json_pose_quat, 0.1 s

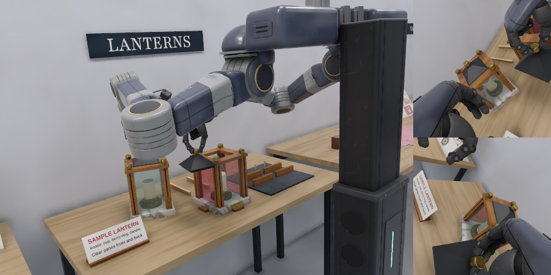R 426 138 280, 1 0 -100, 81 58 1, 13, tips 15 32 124, 23 61 125, 6 60 125, -10 42 56, -22 42 51. L 416 340 327, 0 0 -100, -85 52 0, 33, tips 15 -22 124, 23 -71 125, 6 -71 125, -10 -40 66, -21 -39 60. Base. Camera -504 792 591, 78 -59 -23, -62 -78 -8
{"right": {"position": [0.426, 0.138, 0.280], "rotation": [0.002, 0.457, 0.890, 0.003], "gripper": 0.013, "thumb": [0.015, 0.032, 0.124], "index": [0.023, 0.061, 0.125], "middle": [0.006, 0.060, 0.125], "ring": [-0.010, 0.042, 0.056], "little": [-0.022, 0.042, 0.051]}, "left": {"position": [0.416, 0.340, 0.327], "rotation": [0.001, 0.488, -0.873, 0.002], "gripper": 0.033, "thumb": [0.015, -0.022, 0.124], "index": [0.023, -0.071, 0.125], "middle": [0.006, -0.071, 0.125], "ring": [-0.010, -0.040, 0.066], "little": [-0.021, -0.039, 0.060]}, "base": [0.000, 0.000, 0.000]}

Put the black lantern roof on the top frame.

{"right": {"position": [0.435, 0.121, 0.308], "rotation": [0.001, 0.449, 0.893, 0.002], "gripper": 0.000, "thumb": [0.017, 0.050, 0.118], "index": [0.022, 0.052, 0.122], "middle": [0.005, 0.052, 0.122], "little": [-0.021, 0.041, 0.052]}, "left": {"gripper": 0.034, "thumb": [0.015, -0.023, 0.124], "index": [0.024, -0.071, 0.125]}}
